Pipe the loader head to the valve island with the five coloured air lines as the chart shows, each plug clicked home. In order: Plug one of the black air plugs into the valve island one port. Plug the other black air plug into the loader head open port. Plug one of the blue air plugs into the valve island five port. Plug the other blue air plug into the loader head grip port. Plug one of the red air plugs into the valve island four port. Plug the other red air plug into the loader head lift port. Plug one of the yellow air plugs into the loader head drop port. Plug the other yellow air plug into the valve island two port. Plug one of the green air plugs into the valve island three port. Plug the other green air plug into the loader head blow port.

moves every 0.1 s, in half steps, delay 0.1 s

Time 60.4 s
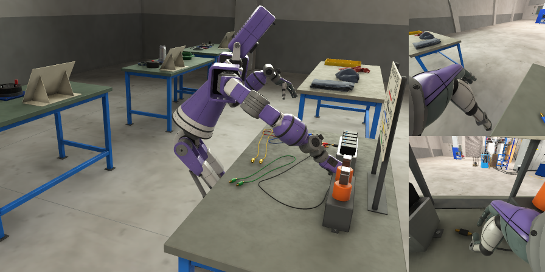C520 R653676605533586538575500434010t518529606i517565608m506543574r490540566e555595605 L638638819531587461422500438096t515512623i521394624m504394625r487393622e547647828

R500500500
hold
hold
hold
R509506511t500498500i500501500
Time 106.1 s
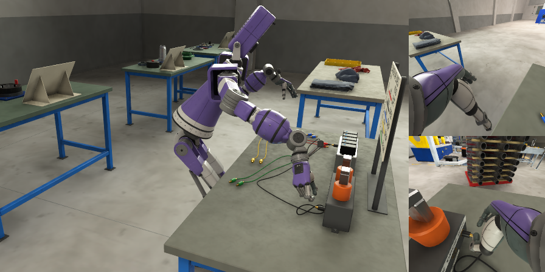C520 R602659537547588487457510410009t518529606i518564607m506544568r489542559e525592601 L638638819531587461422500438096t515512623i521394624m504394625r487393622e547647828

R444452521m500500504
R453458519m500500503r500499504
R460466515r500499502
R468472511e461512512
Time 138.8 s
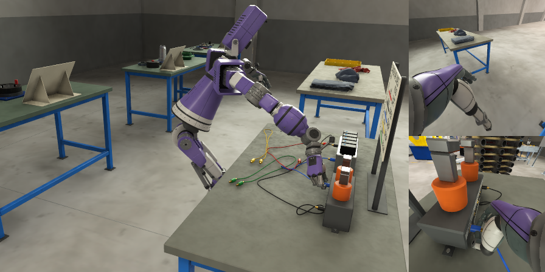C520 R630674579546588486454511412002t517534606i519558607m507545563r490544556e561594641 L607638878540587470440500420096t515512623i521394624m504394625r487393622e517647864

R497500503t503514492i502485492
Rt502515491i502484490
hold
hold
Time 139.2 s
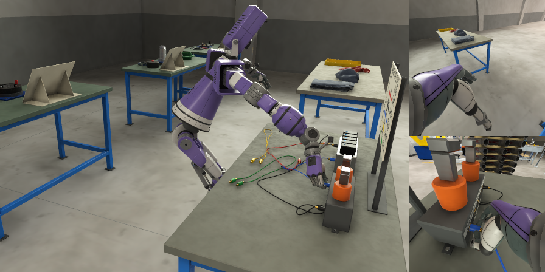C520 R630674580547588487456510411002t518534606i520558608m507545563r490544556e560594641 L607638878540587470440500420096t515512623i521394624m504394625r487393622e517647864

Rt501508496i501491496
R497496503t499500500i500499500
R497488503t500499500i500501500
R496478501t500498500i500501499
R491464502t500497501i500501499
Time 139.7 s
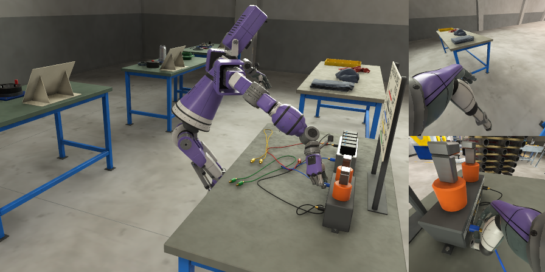C520 R629671580547588487456510411005t518533606i519561608m507545563r490544556e558594640 L607638878540587470440500420096t515512623i521394624m504394625r487393622e517647864

R484456506t500497500i500502500
R468452514501500502500i499504500m500499504r500498504
R451450523m500498507r500497506
R442448525t499499500m500498508r500497507
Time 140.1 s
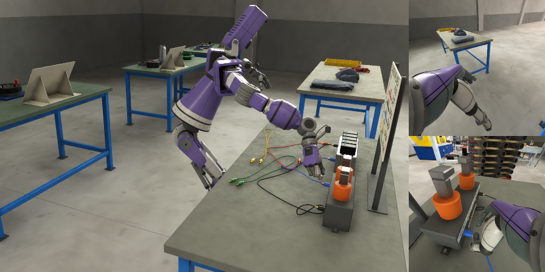C520 R623661583546588488456510411009t518530606i519564608m507544567r490542560e545593638 L607638879540587470440500420096t515512623i521394624m504394625r487393622e517647864

R441446523i499501500m500500506r500499505
R445450522m500501504r500500504
R453458519500500500500
R460466515m500500502
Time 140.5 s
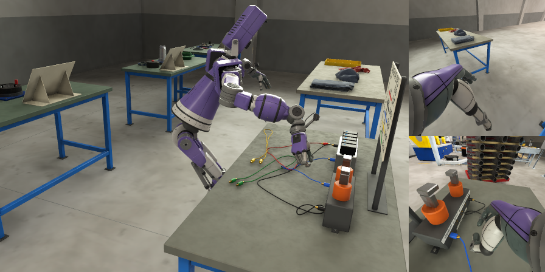C520 R611650587546588487456510411010t517529606i518565608m507544573r490541565e528594638 L607638879540587470440500420096t515512623i521394624m504394625r487393622e517647864

R468472511
R482484507
R494494502
hold
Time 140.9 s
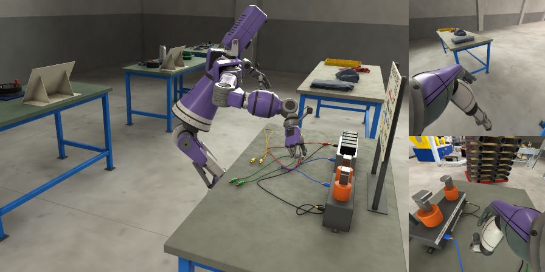C520 R607646589546588487456510411010t517529606i518565608m507543574r490541566e523594639 L607638879540587470440500420096t515512623i521394624m504394625r487393622e517647864

R500502500
hold
B498496495
B496489485
B493481475
B490475467
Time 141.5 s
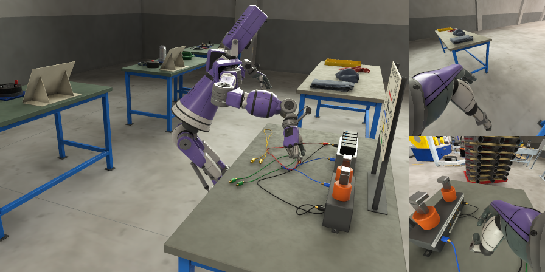C520 R601646584546588486454510412010t517529606i518565608m507543574r490541566e517594634 L610638873539587469437500422096t515512623i521394624m504394625r487393622e520647860

B487471462
B486469458
B486468457
B487469457
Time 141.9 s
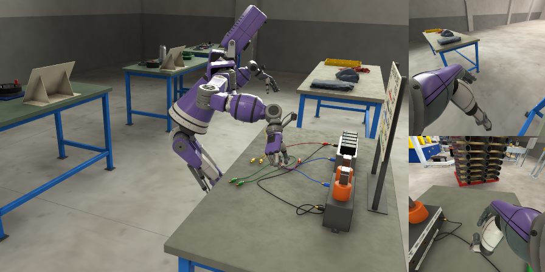C520 R575646561544588481444510418010t517529606i518565608m507543574r490541566e498594621 L618638848535587465429500430096t515512623i521394624m504394625r487393622e528647844

B488472462
B490478469
B493484479
B497491488
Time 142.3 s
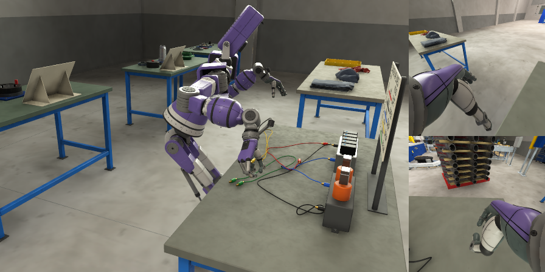C520 R550646543542588477435511424010t517529606i518565608m507543574r490541566e481594612 L623638824531587461422500438096t515512623i521394624m504394625r487393622e533647832

hold
hold
hold
hold
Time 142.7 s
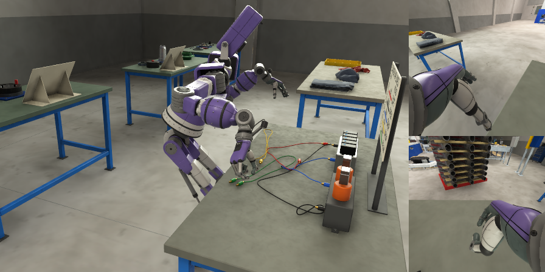C520 R548646542541588476434510425010t517529606i518565608m507543574r490541566e480594612 L624638822530587461421500439096t515512623i521394624m504394625r487393622e533647831

hold
hold
hold
R518506524500490500500t500498500i500501500
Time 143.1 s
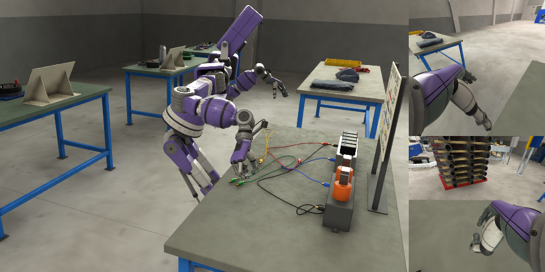C520 R548646542541588476434510425010t517529606i518565608m507543574r490541566e480594612 L624638821530587461421500439096t515512623i521394624m504394625r487393622e533647831

R534512550498478501500
R545516567498470501500t500499500e485502507
R553518576498464501500e491506505
R557516577500462500500
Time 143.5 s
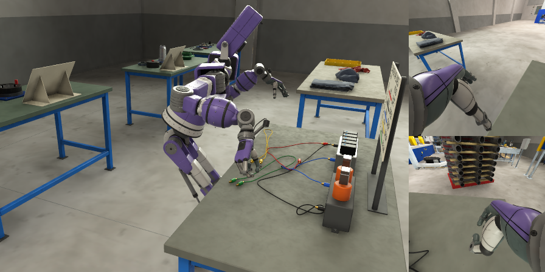C520 R555649553544588482448509415012t517527606i518566608m507544574r490541566e478594613 L624638821530587461421500439096t515512623i521394624m504394625r487393622e533647831

R557514577500462500500
R556514576499462498500
R556514576497462500500e507504496
R556514576498460501500
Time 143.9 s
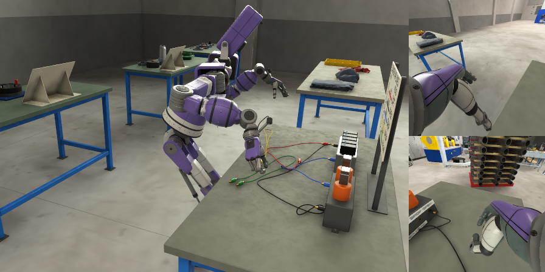C520 R567652571547588494474508404012t517527606i518566608m507544574r490541566e479594613 L624638821530587461421500439096t515512623i521394624m504394625r487393622e533647831

R554512574500460500500
R552512571499462498500
R552512571499462498500
R551512570500462500500e524502488
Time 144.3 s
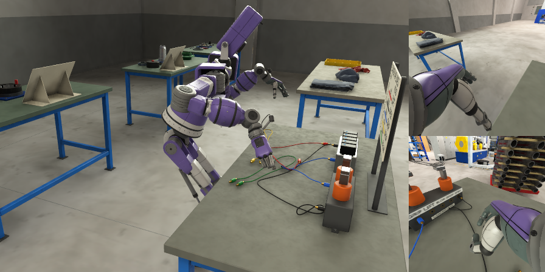C520 R579655587547588506503506400012t517527606i518566608m507544574r490541566e483593611 L624638821530587461421500439096t515512623i521394624m504394625r487393622e534647831

R551512570500462500500e527504488
R551512570499462498500e532500486
R548514567499462498500e535498489
R548514567499462498500e537498488
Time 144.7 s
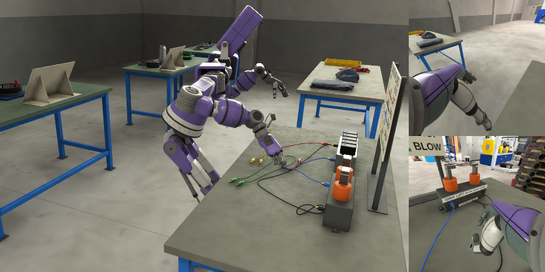C520 R589657603544588519531505405012t517527606i518566608m507544574r490541566e490593608 L624638821530587461421500439096t515512623i521394624m504394625r487393622e533647831

R547514565499462498500e542500488
R548514567499462498500e547500487
R547514562499464498500
R547516562499462498500
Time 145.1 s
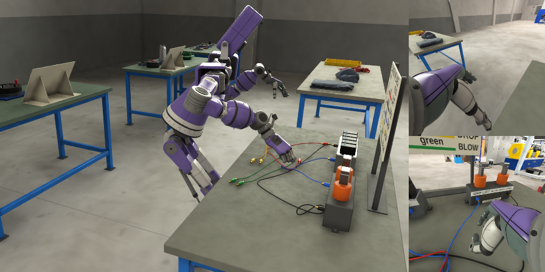C520 R599661618538588529556504417012t517527606i518566608m507544574r490541566e500593605 L624638821530587461421500439096t515512623i521394624m504394625r487393622e533647831

R547518562499462498500
R544520562499462498500
R543520561500462497500
R542522559500462497500
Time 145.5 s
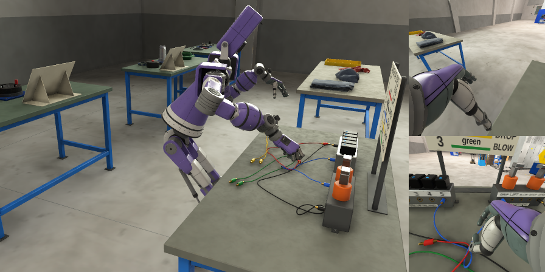C520 R608665632529588538577502436012t517527606i518566608m507544574r490541566e512593604 L624638821530587461421500439096t515512623i521394624m504394625r487393622e534647831

R540524558499462498500
R535526551499466498500
R529526544500470497500e556498505
R524526538502474499500e553500508
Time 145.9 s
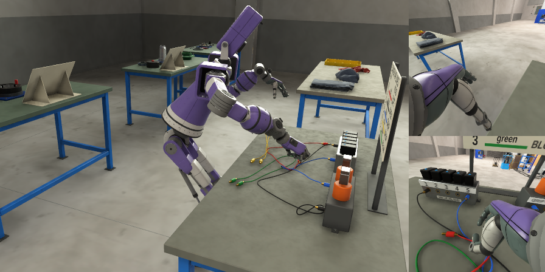C520 R616670645519588544591501459012t517527606i518566608m507544574r490541566e525594605 L624638821530587461421500439096t515512623i521394624m504394625r487393622e533647831

R520522530500480500500e539504506
R514524523500484500500e525512505
R510518515499488498500e519510505
R504510507
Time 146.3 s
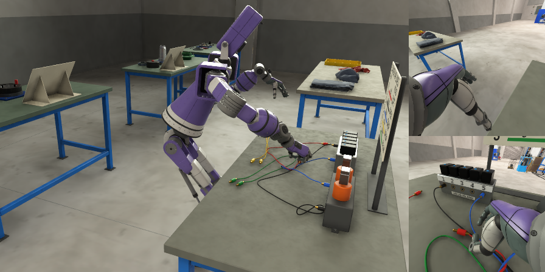C520 R620675651512588547596500473012t517527606i518566608m507544574r490541566e532596606 L624638821530587461421500439096t515512623i521394624m504394625r487393622e533647831

hold
R500500500
hold
hold
R505508512500498500500
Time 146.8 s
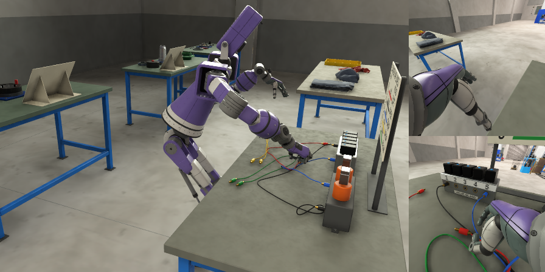C520 R620676651512588546597500475012t517527606i518566608m507544574r490541566e533596607 L624638821530587461421500439096t515512623i521394624m504394625r487393622e533647831

R506514523
R507518528
R508520525
R507522520502498499500
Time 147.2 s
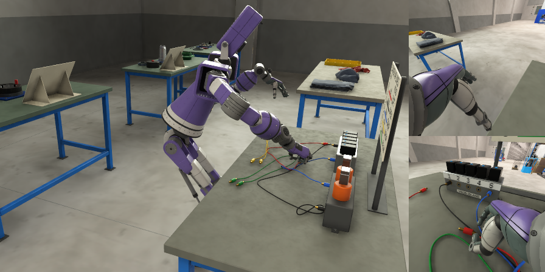C520 R621679656512588546597500476012t517527606i518566608m507544574r490541566e536600608 L624638821530587461421500439096t515512623i521394624m504394625r487393622e533647831

R503522513
R502520509500500500500
R501516504
hold
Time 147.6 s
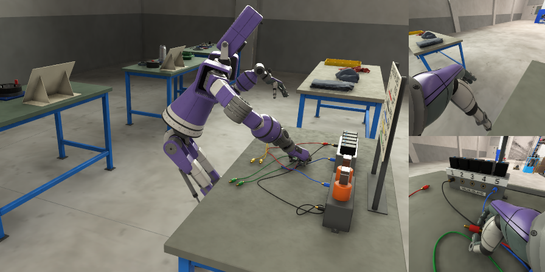C520 R622684659512588547597500476012t517527606i518566608m507544574r490541566e538603609 L624638821530587461421500439096t515512623i521394624m504394625r487393622e533647831

R500504500
hold
Ri499501500
Rt499500501m499500500
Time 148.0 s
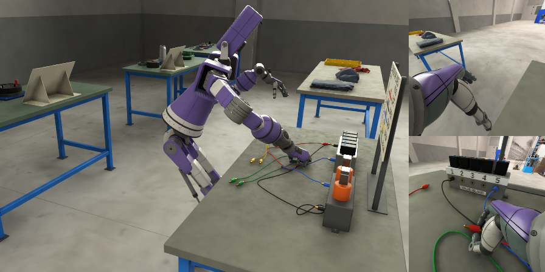C520 R622684659512588547597500476012t518528606i517566607m507544574r490541566e538603609 L624638821531587461421500439096t515512623i521394624m504394625r487393622e533647831

hold
hold
Rt500505500i501495500
hold
hold
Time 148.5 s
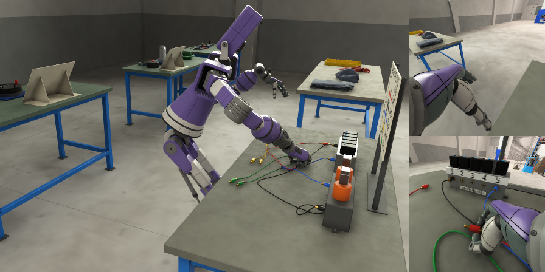C520 R622684659512588547597500476008t518531606i518563608m506543574r490541566e538603609 L624638821530587461421500439096t515512623i521394624m504394625r487393622e533647831

Ri500495500
hold
Rt499497500i500495500
Ri500495500
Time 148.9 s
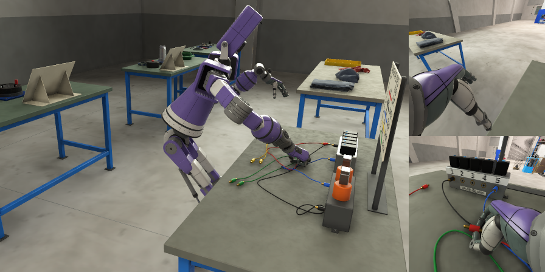C520 R622684659512588547597500476005t518531606i518560608m506543574r490541566e538603609 L624638821531587461421500439096t515512623i521394624m504394625r487393622e533647831

Rt500502499i501497498
Rt501511497i502492495m501500498r500500498
Rt501517493i503486491m501500497r500500497
R500498500t501518491i503484490m500500497r500500497
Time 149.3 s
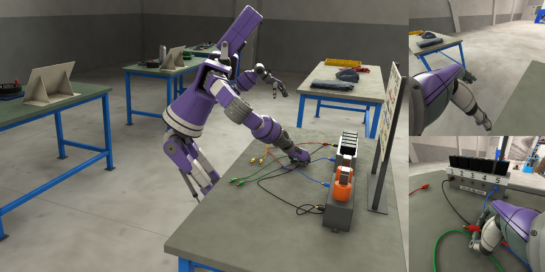C520 R622684659512588547597500476003t519533605i519558607m507543572r490541564e538603609 L624638821531587461421500439096t515512623i521394624m504394625r487393622e533647831

R500490500t501517492m500500497r500500497
R499478498t501515493i503485491m500500497r500500497
R499468498t500510496i502488494m500500497r500500497
R498460494t500507498i502491496m500500497r500501497
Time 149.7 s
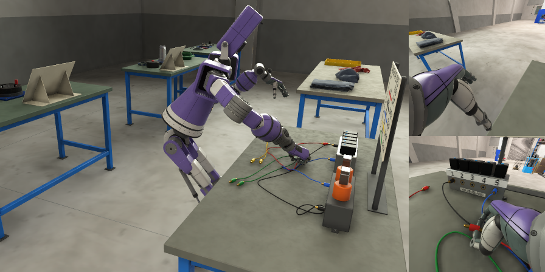C520 R622680659512588547597500476002t519534605i518559608m506543568r490541560e537600608 L624638821530587461421500439096t515512623i521394624m504394625r487393622e533647831

R498452488t500507497m500500497r500501497
R497452487i502490495m500500497r500501497
R496454485m500500497r500501498
R496460485
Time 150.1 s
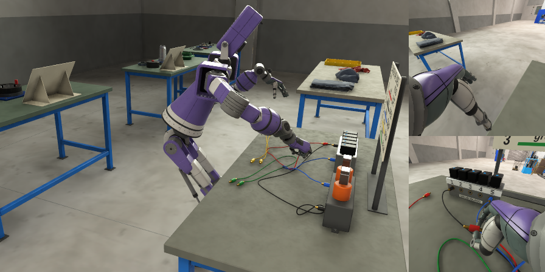C520 R621670656512588547597500476002t518534606i518559609m506544565r490542556e533595607 L624638821531587461421500439096t515512623i521394624m504394625r487393622e533647831

R497464487t500508497m500501498r500501499
R498474491
hold
hold
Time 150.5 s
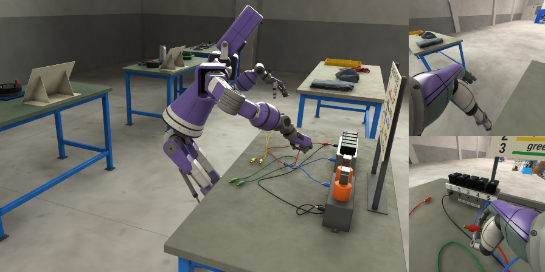C520 R621664654512588547597500476003t518534606i518559609m506545563r490543556e530592606 L624638821531587461421500439096t515512623i521394624m504394625r487393622e533647831

hold
hold
R509502505501508502500
R521502509501518502500
R523500509500526503500
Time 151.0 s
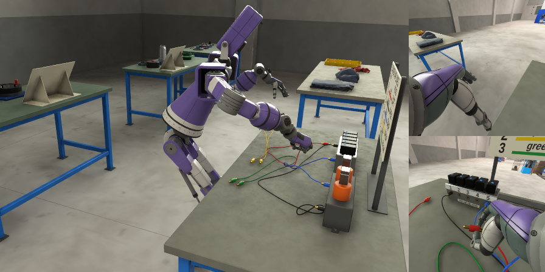C520 R622665655513587547596501472003t517534606i518559609m506545563r490543556e532593606 L624638821531587461421500439096t515512623i521394624m504394625r487393622e533647831

R519500507500532503500
R518498509500536500500
R516494507500538500500t501509495i502490494
R516494510501538502500t502509496i502491495m500501500
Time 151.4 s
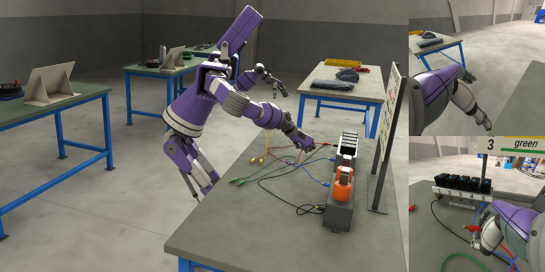C520 R627664656523588543587502450003t517534606i518559609m506545563r490543555e537596608 L624638821530587461421500439096t515512623i521394624m504394625r487393622e533647831

R515494508501536502500i502490495
R513494510501536502500t501511495i502488494e537504513
R513494510501538502500t501508496i501491495e543504517
R513496510501536502500t501510495i501489494e545504520
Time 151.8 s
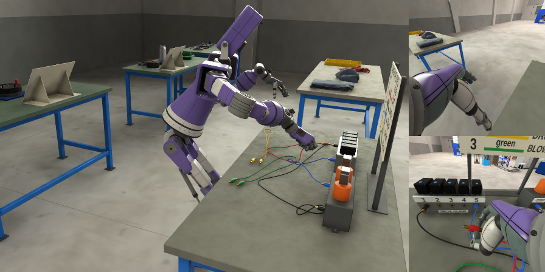C520 R630663658533587536570504428003t518534606i519559609m506545563r490543555e545597611 L624638821531587461421500439096t515512623i521394624m504394625r487393622e533647831

R513498510501536502500t501509496i501490495
R512498508501536502500i502491495
R512500508501536502500
R513502510501536502500
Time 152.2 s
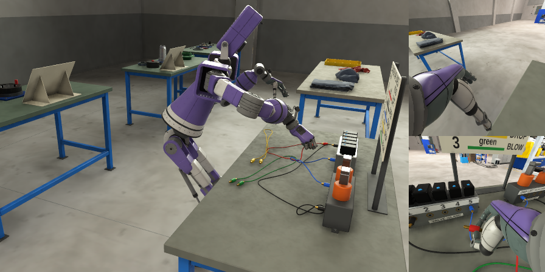C520 R633662659541587527547505412003t518534606i518559609m506545563r490543555e554599616 L624638821530587461421500439096t515512623i521394624m504394625r487393622e533647831

R513504510501536502500
R515504508501536502500i502490495
R516506507501538502500
R518506506500536500500i501491495
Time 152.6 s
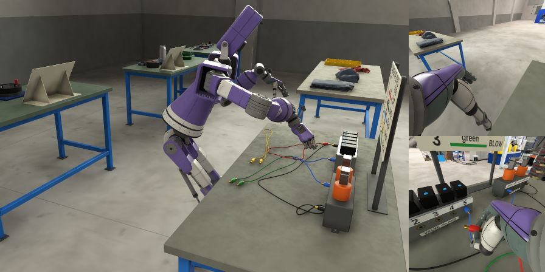C520 R637663661546587517522507403003t518534606i519559609m506545563r490543555e564602623 L624638821530587461421500439096t515512623i521394624m504394625r487393622e533647831

R518510506500536500500
R519512505503536500500
R523514502503536500500
R527516501502536499500i502490495
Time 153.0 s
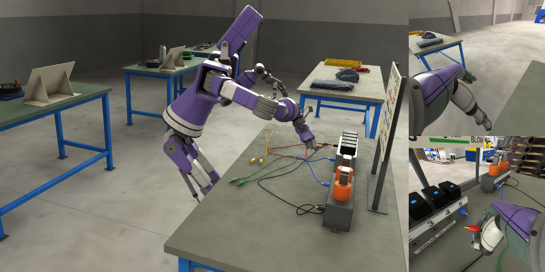C520 R641665661548587505494509401003t518534606i518559609m506545563r490543555e572606632 L624638821530587461421500439096t515512623i521394624m504394625r487393622e533647831

R528518500502534499500
R531518497500530500500
R532518494500526500500
R530520493502522499500
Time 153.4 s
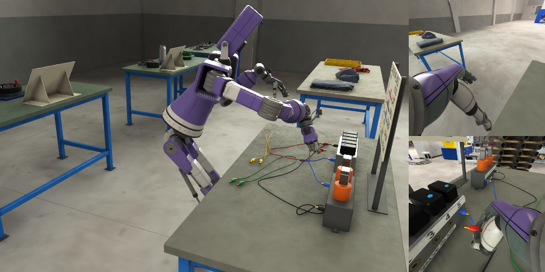C520 R647669660548587494471509405003t518534606i518559609m506545563r490543555e578609642 L624638821530587461421500439096t515512623i521394624m504394625r487393622e533647831

R530518493502520499500
R528514493502514499500t501510495i502489493
R523512494500510500500t501512494i503487492
R513508494t501511495i503488493
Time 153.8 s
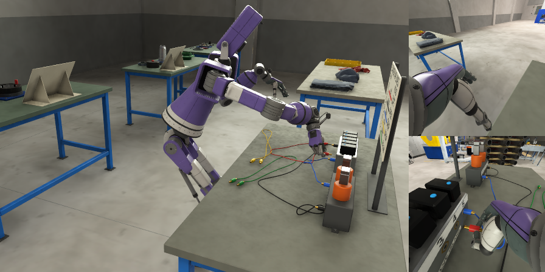C520 R653673659547587488458511410003t518534606i518558609m506545563r490543555e582611649 L624638821530587461421500439096t515512623i521394624m504394625r487393622e533647831

R504502499t501509496i500490495
Ri496491495
hold
hold
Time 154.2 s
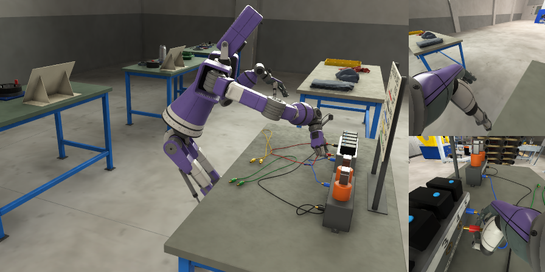C520 R654674658547587487457510410003t517534606i519558609m506545563r490543555e582611650 L624638821530587461421500439096t515512623i521394624m504394625r487393622e533647831

hold
hold
hold
hold
hold
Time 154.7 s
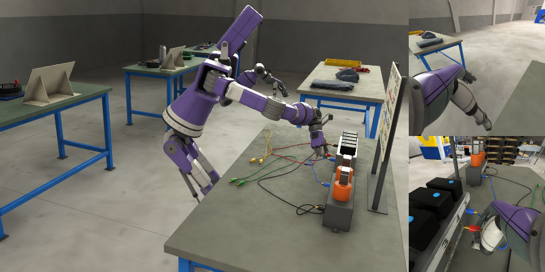C520 R654673658547587487457510410003t517534606i518558608m506545563r490543555e582611650 L624638821530587461421500439096t515512623i521394624m504394625r487393622e533647831

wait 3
R503500497502502499500
R507500496500504497500
R509500495499504498500
R507500496
R507500496
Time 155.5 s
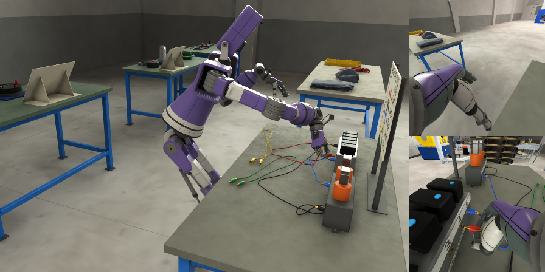C520 R656673657548587486455511411003t517534606i518558608m506545563r490543555e583611652 L624638821530587461421500439096t515512623i521394624m504394625r487393622e533647831

R509500498
R509500498
R507500496
R507500496
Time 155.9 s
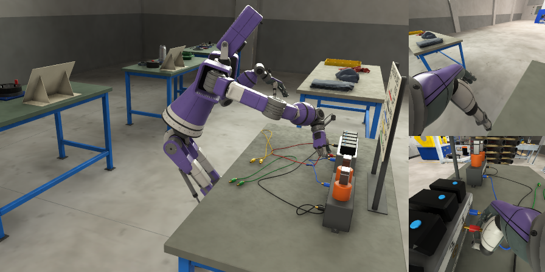C520 R658674657548587486455511411003t517534606i518558608m506545563r490543555e583611653 L624638821530587461421500439096t515512623i521394624m504394625r487393622e533647831

R507498496
hold
Rt502511495i502488494
Rt502513494i503486492
